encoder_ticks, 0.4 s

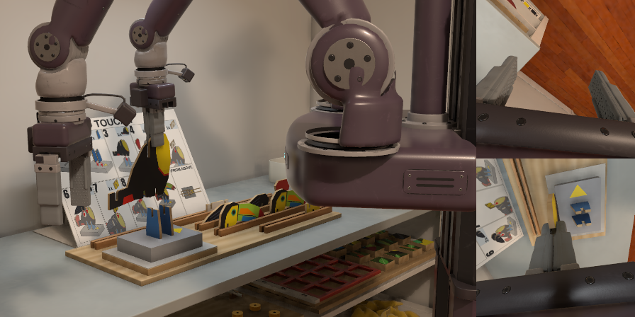R joints 18 28 26 85 -4 42 -71, 463 -335 1028, -2 -5 -100, -82 57 -1, 5. L joints -2 26 22 98 0 34 3, 452 174 1017, 0 0 -100, 0 100 0, 94. Torso joints 801. Base. Camera 73 1065 1267, 15 -97 -19, -99 -15 0
2258,2361,2341,3017,1997,2525,1246,5,2023,2346,2294,3168,2044,2433,2077,94,801,0,0,2048

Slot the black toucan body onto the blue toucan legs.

2186,2278,2375,3112,1971,2498,1340,0,2023,2347,2294,3166,2045,2433,2077,94,801,0,0,2048
